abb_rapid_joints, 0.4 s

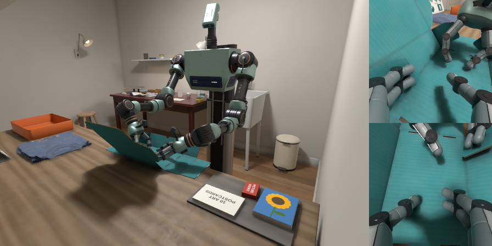R joints 40 -7 60 28 -96 -3, 611 -43 823, 0 55 -83, 98 17 11, 37, tips 0 -27 145, 12 26 146, -12 28 147. L joints 22 1 74 61 -67 19, 638 60 845, 44 -80 -41, -88 -48 0, 54, tips 0 36 146, 12 -34 147, -12 -35 146. Torso joints 672. Base. Camera 1211 644 1230, -77 -57 -29, -59 80 -2
T_ROB_R: MoveAbsJ [39.5,-7.3,59.7,28.2,-95.9,-3.5], vmax, fine, tool0;
T_ROB_R: g_MoveTo 37.0;
T_ROB_R: Set_thumb [0.0,-27.3,145.3];
T_ROB_R: Set_index [11.5,26.0,146.2];
T_ROB_R: Set_middle [-11.5,27.6,146.7];
T_ROB_L: MoveAbsJ [22.1,1.2,74.4,61.4,-67.4,18.9], vmax, fine, tool0;
T_ROB_L: g_MoveTo 53.5;
T_ROB_L: Set_thumb [0.0,35.9,145.8];
T_ROB_L: Set_index [11.5,-34.5,146.8];
T_ROB_L: Set_middle [-11.5,-34.9,146.5];
Set_torso [672.2];
Set_base [0.0,0.0,0.0];

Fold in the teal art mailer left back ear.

T_ROB_R: MoveAbsJ [39.1,-7.2,58.5,27.9,-95.0,-4.0], vmax, fine, tool0;
T_ROB_R: g_MoveTo 39.6;
T_ROB_R: Set_thumb [0.0,-32.7,146.9];
T_ROB_R: Set_index [11.5,26.4,146.3];
T_ROB_R: Set_middle [-11.5,22.5,145.8];
T_ROB_L: MoveAbsJ [22.9,1.9,73.3,62.6,-68.8,17.9], vmax, fine, tool0;
T_ROB_L: g_MoveTo 47.5;
T_ROB_L: Set_thumb [0.0,33.8,145.0];
T_ROB_L: Set_index [11.5,-33.1,146.5];
T_ROB_L: Set_middle [-11.5,-33.1,147.3];
Set_base [0.1,0.0,0.0];
